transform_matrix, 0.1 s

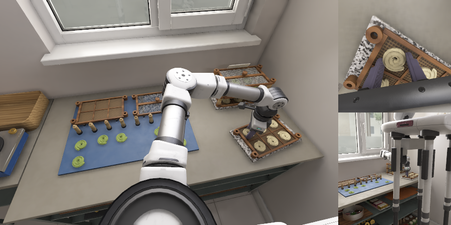R 558 -455 792, -1 0 -100, 83 -55 0, 43. Base. Head -10 50. Camera 246 -13 1401, 63 -11 -77, -18 -98 0
matrix: 0.551 0.834 -0.006 0.558 0.834 -0.551 -0.003 -0.455 -0.006 -0.003 -1.000 0.792; gripper: 0.043
base: 0.000 0.000 0.000
head: -0.176 0.878

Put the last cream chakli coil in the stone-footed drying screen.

matrix: 0.551 0.835 -0.006 0.558 0.835 -0.551 -0.004 -0.455 -0.007 -0.003 -1.000 0.791; gripper: 0.048
